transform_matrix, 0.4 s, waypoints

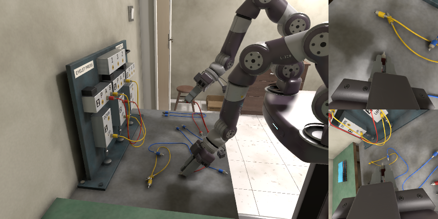R 453 -114 231, 64 39 -67, -1 -86 -51, 12. L 446 97 18, 61 22 -76, 34 -94 0, 12. Base. Camera 429 777 592, 13 -90 -42, -99 -14 0
right matrix: 0.769 -0.007 0.639 0.453 -0.329 -0.862 0.386 -0.114 0.548 -0.507 -0.665 0.231; gripper: 0.012
left matrix: 0.721 0.336 0.606 0.446 0.254 -0.942 0.220 0.097 0.644 -0.004 -0.765 0.018; gripper: 0.012
base: 0.000 0.000 0.000

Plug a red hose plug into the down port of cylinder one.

right matrix: 0.751 -0.002 0.660 0.474 -0.276 -0.909 0.312 -0.110 0.600 -0.417 -0.683 0.263; gripper: 0.000
left matrix: 0.737 0.351 0.578 0.451 0.282 -0.937 0.208 0.098 0.614 0.010 -0.789 0.055; gripper: 0.000
